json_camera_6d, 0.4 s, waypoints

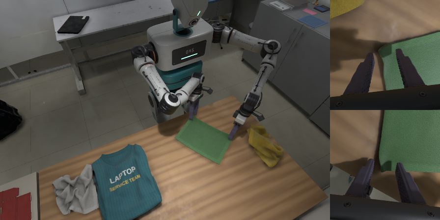R 182 31 1237, -2 83 56, -58 45 -68, 45. L 399 144 1139, -17 76 63, -55 46 -70, 45. Base. Camera 1835, -3 -62 -78
{"right": {"position": [0.182, 0.031, 1.237], "rotation": [0.814, 0.339, -0.471, -0.580, 0.447, -0.681], "gripper": 0.045}, "left": {"position": [0.399, 0.144, 1.139], "rotation": [0.814, 0.471, -0.338, -0.553, 0.455, -0.697], "gripper": 0.045}, "base": [0.000, 0.000, 0.000]}

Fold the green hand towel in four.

{"right": {"position": [0.173, 0.020, 1.174], "rotation": [0.744, 0.396, -0.539, -0.669, 0.434, -0.604], "gripper": 0.050}, "left": {"position": [0.391, 0.111, 1.095], "rotation": [0.875, 0.405, -0.266, -0.458, 0.511, -0.727], "gripper": 0.050}, "base": [0.000, 0.000, 0.000]}
